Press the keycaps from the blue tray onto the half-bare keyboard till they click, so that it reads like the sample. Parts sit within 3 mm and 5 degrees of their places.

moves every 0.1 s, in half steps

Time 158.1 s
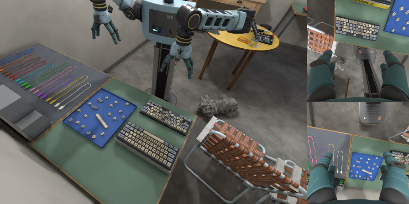C551 R440596434500600500595500468112t519434631i519566631m481566631r481434631e415541506 L531603378500600500405500533112t519566631i519434631m481434631r481566631e598560413

R500498502 L500498502
B503501502
B510503506
R502500500 L502502500 B521507511
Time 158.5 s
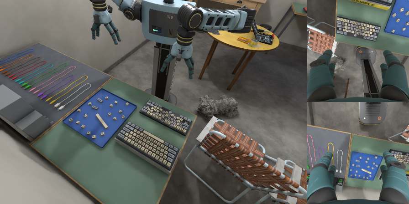C551 R440596431500600500595500469112t519434631i519566631m481566631r481434631e415541503 L532602376500600500405500532112t519566631i519434631m481434631r481566631e598560412

B531511516
B539513521
B545515525
B549517527
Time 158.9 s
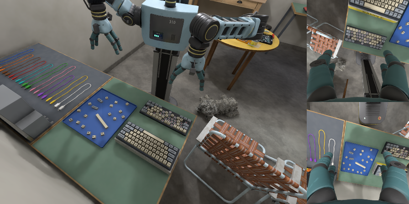C551 R446597404500600500597500475112t519434631i519566631m481566631r481434631e416541479 L541603356500600500403500525112t519566631i519434631m481434631r481566631e604560399

B551518527
B550518527
B548517527
B544515524
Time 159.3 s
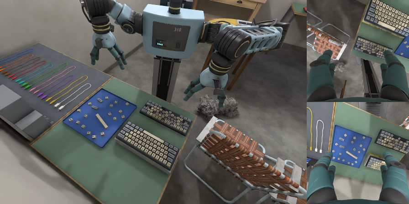C551 R456596375500600500599500483112t519434631i519566631m481566631r481434631e419541447 L555603335500600500401500517112t519566631i519434631m481434631r481566631e614560382

B537513520
B529510516
B520507511
B509503505
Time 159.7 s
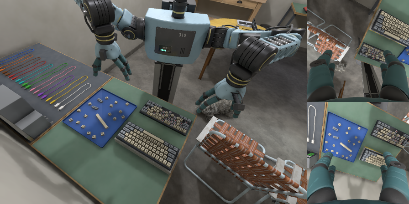C551 R462596360500600500599500487112t519434631i519566631m481566631r481434631e422541428 L563603323500600501401500513112t519566631i519434631m481434631r481566631e621560373

hold
hold
hold
hold
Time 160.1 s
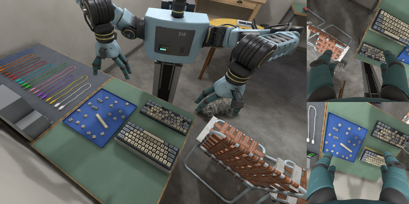C551 R461596361500600500599500487112t519434631i519566631m481566631r481434631e423541427 L562602325500600500401500513112t519566631i519434631m481434631r481566631e621560373

hold
hold
L502498504
hold
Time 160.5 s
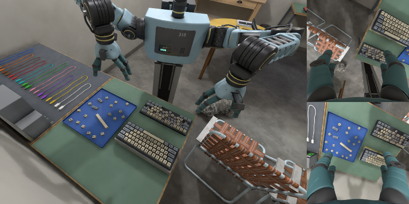C551 R462596360500600500599500487112t519434631i519566631m481566631r481434631e423541427 L562603324500600500401500513112t519566631i519434631m481434631r481566631e621560372

hold
hold
hold
E496502
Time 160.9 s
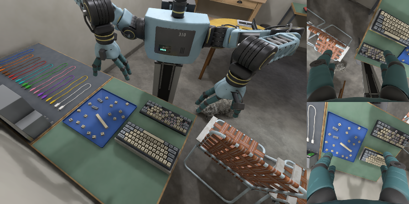C551 R462596360500600500599500487112t519434631i519566631m481566631r481434631e423541427 L562603324500600500401500513112t519566631i519434631m481434631r481566631e621560372

E476513
E445530
E416546
E401554
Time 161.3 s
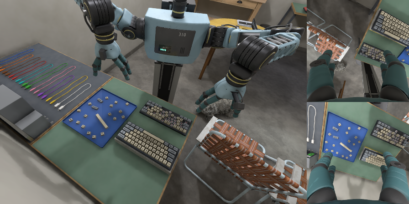C551 R462596361500600500599500487112t519434631i519566631m481566631r481434631e423541427 L562603324500600500401500513112t519566631i519434631m481434631r481566631e621560372

E408551
E435536
hold
hold
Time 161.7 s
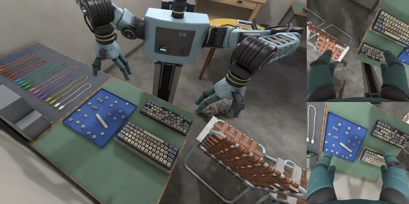C551 R462596360500600500599500487112t519434631i519566631m481566631r481434631e423541427 L562603324500600500401500513112t519566631i519434631m481434631r481566631e621560372

hold
hold
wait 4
R498502497497504502500
R494506490490510506500
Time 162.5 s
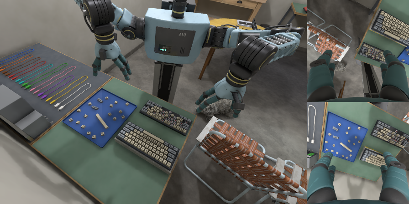C551 R462596360500600500599500487112t519434631i519566631m481566631r481434631e423541427 L562603324500600500401500513112t519566631i519434631m481434631r481566631e621560372

R490510483483518510500
R486514473477524512500
R482516467469530514500
R480516456462534514500
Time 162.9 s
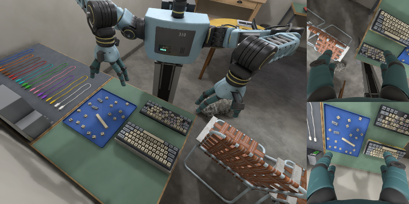C551 R459599355492599487596504473112t519434631i519566631m481566631r481434631e424540428 L562603324500600500401500513112t519566631i519434631m481434631r481566631e621560372

R481514450453536512500e502494508
R485508446444536509500
R492502441437532504500
R500492439429522499500
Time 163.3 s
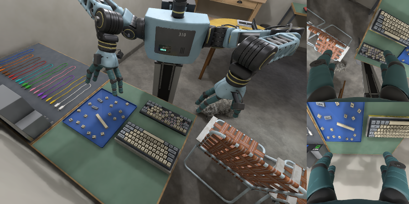C551 R455601345480590461588498452112t519434631i519566631m481566631r481434631e424538429 L562603324500600500401500513112t519566631i519434631m481434631r481566631e621560372

R512482439428506497500e509486518
R520468441429486504500e510486520
R526454447436466518500e510484517
R533442451442448536500e509486515
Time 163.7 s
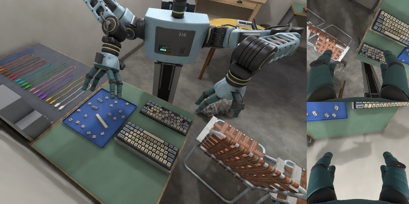C551 R458596332481565427590481460112t519434631i519566631m481566631r481434631e426536432 L562603324500600500401500513112t519566631i519434631m481434631r481566631e621560372

R544436461448436549500e509488515
R553438475452430555500e509490518
R547436492455430553500e500496535
R507430512458440535500e480512566
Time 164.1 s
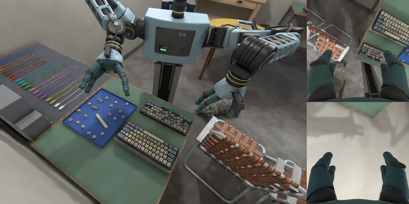C551 R466584326500536407600505502112t519434631i519566631m481566631r481434631e428533437 L562603324500600500401500513112t519566631i519434631m481434631r481566631e621560372

R456430532468456508500e459538598
R423446547479468485500e444566612
R421476558490472473500e442590604
R442512562501470471500
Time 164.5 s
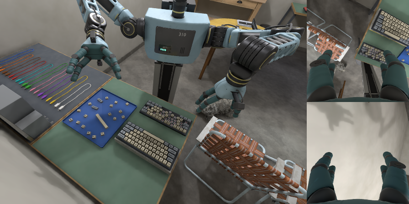C551 R457574333523521405597505525112t519434631i519566631m481566631r481434631e420543455 L562603324500600500401500513112t519566631i519434631m481434631r481566631e621560372

R471546563513466475500e449612562
R502574560522460479500e453614538
R526596557532458487500e459610514
R545612554536456494500e464604492
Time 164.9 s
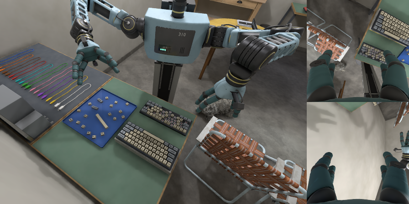C551 R455585344547526416588488546112t519434631i519566631m481566631r481434631e411564464 L562603324500600500401500513112t519566631i519434631m481434631r481566631e620560372

R556622553543456504500e470592474
R561626549544458515500e474582457
R557626547545460524500e476570446
R547620546545464531500e481556439
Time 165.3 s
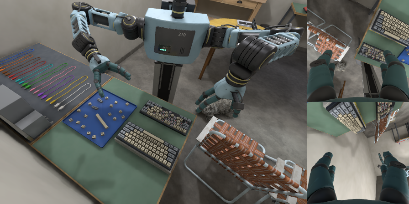C551 R465608353564547440575478563112t519434631i519566631m481566631r481434631e406579459 L562603324500600500401500513112t519566631i519434631m481434631r481566631e620560372

R533614543543470539500e486542436 Le499502498
R516604537540476546500e490528434
R498592532533480550500
R485580526530486552500
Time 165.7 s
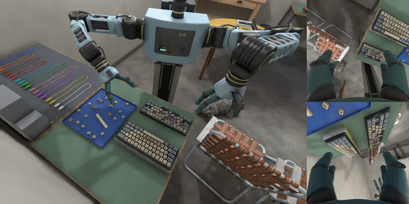C551 R469628360557575465569480569112t519434631i519566631m481566631r481434631e404585448 L562603324500600500401500513112t519566631i519434631m481434631r481566631e620560372

R475564520524492551500e497504445
R469550514519496547500e500494451 Le497496499
R464538510515498543500e501490460
R465526508511500538500e502486466 Le496498500
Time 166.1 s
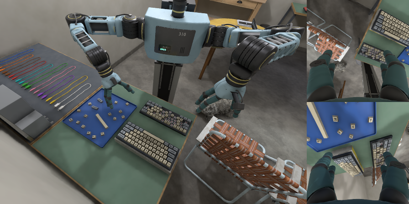C551 R463639363534591478571491570112t519434631i519566631m481566631r481434631e404585440 L562603324500600500401500513112t519566631i519434631m481434631r481566631e621559372

R470518504507500531500
R478510502505500523500
R487506501502500515500
R495502503
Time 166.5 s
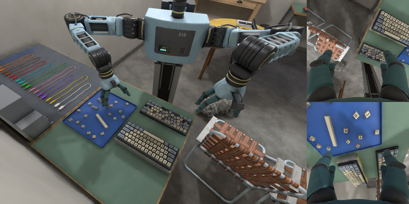C551 R458642364519596481571499570112t519434631i519566631m481566631r481434631e404583437 L562603324500600500401500513112t519566631i519434631m481434631r481566631e620559373

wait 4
R502498503
hold
hold
hold
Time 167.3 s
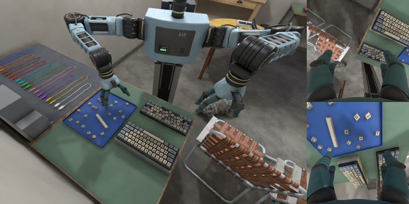C551 R458642364518597481571500570112t519434631i519566631m481566631r481434631e404583437 L562603324500600500401500513112t519566631i519434631m481434631r481566631e620559373

Rt500507500i500493500m500493500r500507500 L504498502
R503500501t500512500i500488500m500488500r500512500 L508498502
R503502501t500511500 L514498501
R502506503t500511500i500489500m500489500r500511500 L523498500
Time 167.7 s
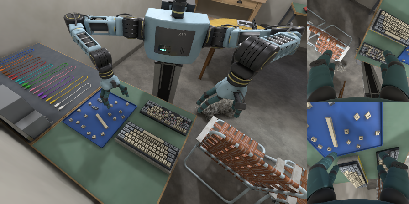C551 R458642364518597481571500570093t519446631i519555631m481555631r481445631e404583437 L563603324500600500401500513112t519566631i519434631m481434631r481566631e621559373

R502508503t500511500i500489500m500489500r500511500 L529500498
R502508503t500511500i500489500m500489500r500511500 L534500498
R501510502t500511500i500489500m500489500r500511500 L540500496
R501512502t500511500i500489500m500489500r500511500 L545498496
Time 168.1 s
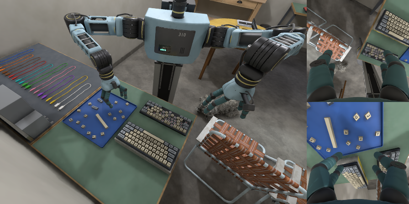C551 R458644364518597481571500570068t519459631i519543632m481543632r481457632e404584437 L570603323500600500401500513112t519566631i519434631m481434631r481566631e624560374

R501514502t500511500i500489500m500489500r500511500 L549498496
R501514502t500512500i500489500m500489500r500511500 L552498496
R501512502t500512500i500489500m500489500r500511500 L555500497
R501512502t500513500i500488500m500488500r500512500 L555500497
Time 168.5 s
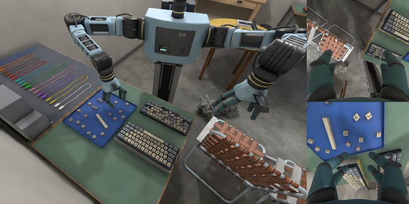C551 R458646364518597481571500570041t519473632i519531632m481531632r481469632e404584436 L579603322500600500401500513112t519566631i519434631m481434631r481566631e629562377

R501512502t500513499i500487499m500487499r500513499 L556500496
R501514502t500506499i500487499m500487499r500513499 L555500494
R501514502t500506500i500494500m500494500r500506500 L553498495
R501512502t500503500i500495500m500495500r500505500 L552500496
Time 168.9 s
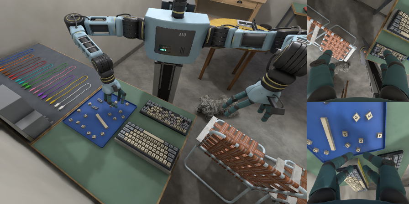C551 R458649364518597481571500570019t519483631i519519631m481519631r481481631e404584436 L588603321500600500401500513112t519566631i519434631m481434631r481566631e634564380

R499512503t500501500 L552498496
R499512503t500506498i500489497m500489497r500511497 L549500496
R499512503t500503499i500495498m500495498r500505498 L543498497
R501510502t500509497i500488495m500488495r500512495 L538500497
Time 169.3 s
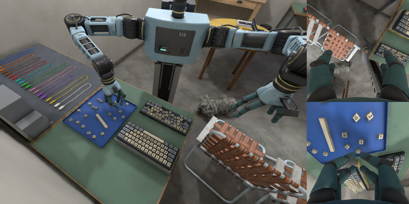C551 R458651364518597481571500570008t519488630i519512629m481512629r481488629e404585436 L597603320500600500401500513112t519566631i519434631m481434631r481566631e637565382

R501508502t500498501i500503501m500503501r500497501 L534500498
R501506502i500504502m500504502r500496502 L528500499
R501504502 L522498501
L513498502
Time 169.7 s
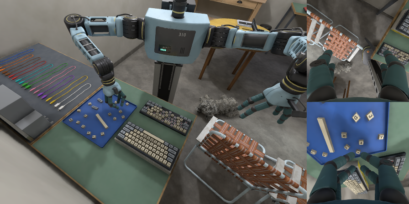C551 R458653364518597481571500570011t519486631i519514631m481514631r481486631e404585435 L601603319500600500401500513112t519566631i519434631m481434631r481566631e638566384

R499502503
Rt500499500
R499506503 L501498502
R501510502
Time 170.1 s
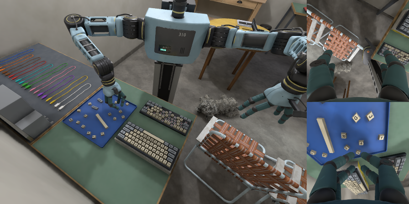C551 R458653364518597481571500570013t519485631i519514631m481514631r481486631e404585435 L602603319500600500401500513112t519566631i519434631m481434631r481566631e639566384

R501510502
R501508502
hold
hold
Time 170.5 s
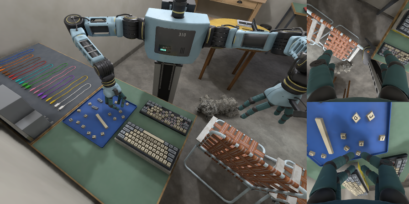C551 R458655364518597481571500570013t519485631i519514631m481514631r481486631e404585435 L602603319500600500401500513112t519566631i519434631m481434631r481566631e639566384

hold
R499500503
hold
hold
L500498504
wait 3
R511524507
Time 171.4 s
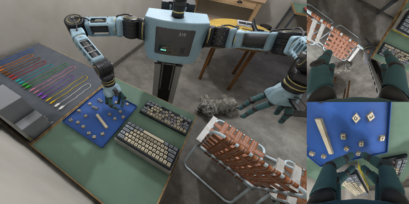C551 R458655364518597481571500570013t519485631i519514631m481514631r481486631e404585435 L602603319500600500401500513112t519566631i519434631m481434631r481566631e639566384

R521546511
R519548512
R512534509e502500480
R508522502
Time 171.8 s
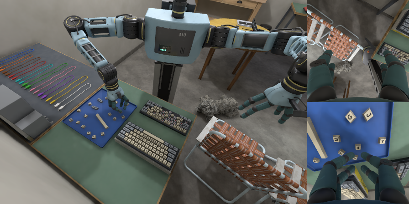C551 R461662365518597481571500570013t519485631i519514631m481514631r481486631e405586432 L602603319500600500401500513112t519566631i519434631m481434631r481566631e639566384

R506516499
R505512497
R503510498
hold
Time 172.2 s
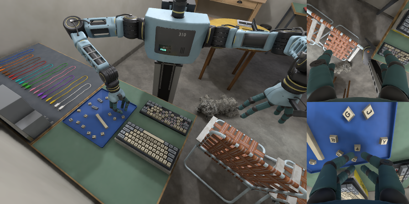C551 R462665365518597481571500570013t519485631i519514631m481514631r481486631e405586430 L602603319500600500401500513112t519566631i519434631m481434631r481566631e639566384

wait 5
R498500501
hold
hold
hold
R500508500500502500500
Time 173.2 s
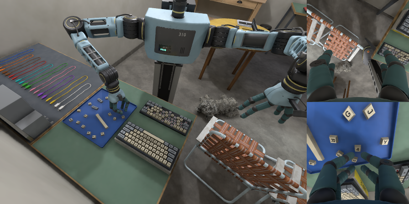C551 R462665364518597481571500570013t519485631i519514631m481514631r481486631e405586430 L602603319500600500401500513112t519566631i519434631m481434631r481566631e639566384

R500518500
R500520500
R499516503t500504500i500496500m500496500r500504500
hold
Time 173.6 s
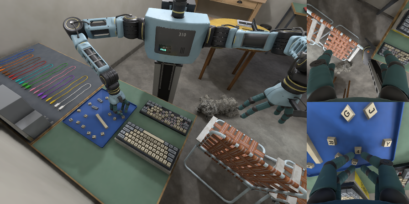C551 R462669364518597481572500569012t519486631i519514631m481514631r481486631e406587428 L602603319500600500401500513112t519566631i519434631m481434631r481566631e639566384

R501504502t500504500i500496500m500496500r500504500
Rt500504500i500496500m500496500r500504500
Rt500504500i500496500m500496500r500504500
Rt500504500i500496500m500496500r500504500
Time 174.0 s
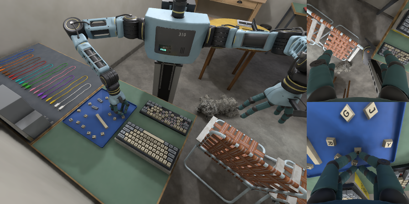C551 R462669364518597481572500569002t519491631i519509631m481509631r481491631e406587428 L602603319500600500401500513112t519566631i519434631m481434631r481566631e639566384

Rt500505500i500495500m500496500r500505500
Rt500502499i500497499m500497499r500503499
Rt500506497i500490496m500490496r500510496
R498496501t500510495i500485492m500484492r500515492
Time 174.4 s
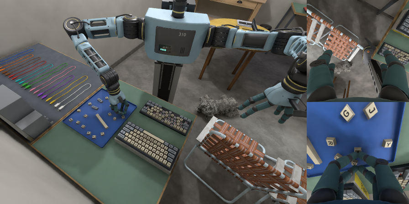C551 R462669364518597481572500569000t519493631i519507631m481507631r481494631e406587428 L602603319500600500401500513112t519566631i519434631m481434631r481566631e639566384

R501490502500498500500t500511495i500483492m500484492r500516492
R515478502500490500500t500508497i500488495m500489495r500511495
R535468504500476500500
R569464502500452500500
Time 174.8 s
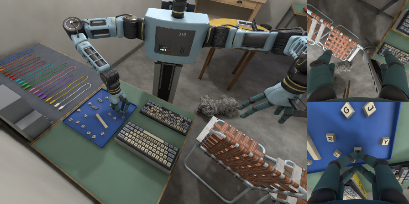C551 R464666364519597482568500574000t519494631i519507631m481506631r481494631e406586427 L602602319500600500401500513112t519566631i519434631m481434631r481566631e639566384

R603466500500432500500e529482417
R632470496500412500500e548480383 L501500502
R648474493500402500500t500509496i500486493m500487494r500513494e566480367
R656476486501396497500t500511495i500483491m500485492r500515492e590484360
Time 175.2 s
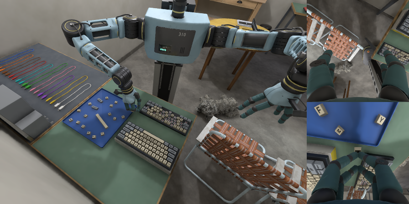C551 R485661364524597493526500597000t519494631i519507631m481506631r481494631e413583409 L602603319500600500401500513112t519566631i519434631m481434631r481566631e639566384

R656478482501394497500t500512494i500481490m500483491r500517491
R652482472501394497500t500514493i500479488m500481489r500520489
R648486465499392498500t500515492i500477486m500479487r500522487
R645490457499392498500t500516492i500476486m500478487
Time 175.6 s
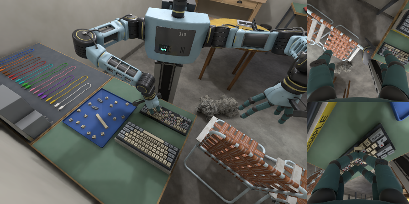C551 R512658359522597511461499592000t519494631i519507631m481505630r481495631e434583386 L602603319500600500401500513112t519566631i519434631m481434631r481566631e639566384

R638492453498396497500
R615498457500414496500m500478487r500522487
R585504466500434496500
R548506480498460497500
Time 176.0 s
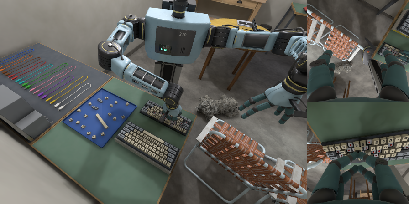C551 R533657351514596522418499558000t519494631i519507631m481505630r481495631e460587376 L602603319500600500401500513112t519566631i519434631m481434631r481566631e639566384

R521508489497478499500
R504510495
R499514498t500511495i500482491m500484492r500516492
R498514501t500507496i500488494m500490495r500510495
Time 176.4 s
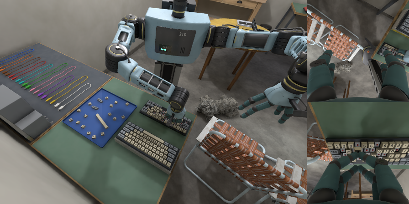C551 R536659350512597523413499549000t519494631i519507631m481505630r481495631e465589375 L602603319500600500401500513112t519566631i519434631m481434631r481566631e639566384

R498510501
Rt500507497
R498502501
hold
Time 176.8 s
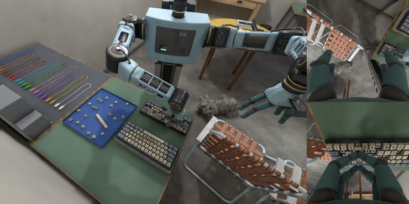C551 R536661350512597523413500549000t519493631i519507631m481506631r481494631e465589375 L602603319500600500401500513112t519566631i519434631m481434631r481566631e639566384

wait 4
R498498504
hold
hold
R497498502
hold
hold
hold
R499506503499498498500
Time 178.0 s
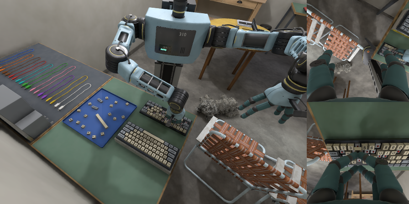C551 R536661350512597523413500549000t519493631i519507631m481506631r481494631e465589375 L602603319500600500401500513112t519566631i519434631m481434631r481566631e639566384

R499512503
R499516503500498500500
R498514504
R498514504
